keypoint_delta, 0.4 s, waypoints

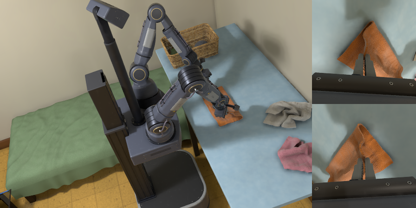R 86 1333 1248, 19 90 40, -39 44 -81, 5. L 23 1334 1459, 37 90 -23, 77 -44 -47, 3. Base. Camera 2201, -15 68 71, 98 22 0

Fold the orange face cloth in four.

R469544472516473533521476544 L460543505536468477533481478 B500500500
